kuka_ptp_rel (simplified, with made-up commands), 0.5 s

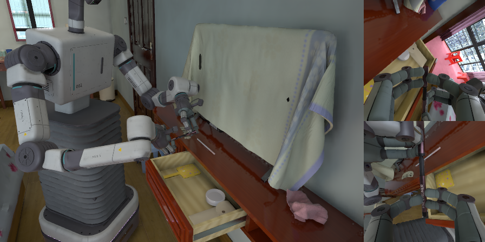R joints 32 24 -14 92 -101 83 -101, 573 -90 196, 9 81 -58, 53 -53 -66, 2, tips 0 -11 129, 12 8 130, -12 8 130. L joints 43 9 -28 95 -141 66 -53, 654 -71 239, 51 -61 -60, -14 -75 64, 3, tips 0 12 129, 12 -8 130, -12 -8 130. Torso joints 187. Camera 923 -860 656, -34 85 -40, 93 38 2

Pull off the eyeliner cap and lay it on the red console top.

R: PTP_REL {A1 -2.11, A2 0.77, A3 0.35, A4 1.64, A5 0.29, A6 -0.61, A7 -0.28}
R: GRIP(0.0)
L: PTP_REL {A1 1.30, A2 -0.21, A3 0.35, A4 -1.54, A5 0.72, A6 0.10, A7 -0.64}
L: GRIP(0.0)
